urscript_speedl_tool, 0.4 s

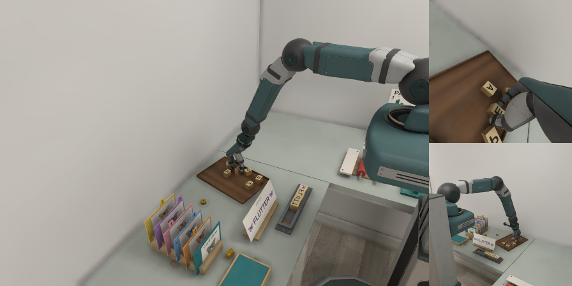R 56 822 1053, 20 97 -16, -73 26 63, 8, tips 15 31 125, 15 64 125, 7 44 74. Camera 847, -3 54 84, 100 6 0

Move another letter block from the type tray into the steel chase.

speedl(in_tool([0.010, -0.027, -0.039, 0.00, -0.04, -0.08]), a=5)
rq_move(255)
set_thumb([0.003, 0.015, -0.006])
set_index([0.005, -0.017, -0.006])
set_middle([0.002, 0.000, -0.013])
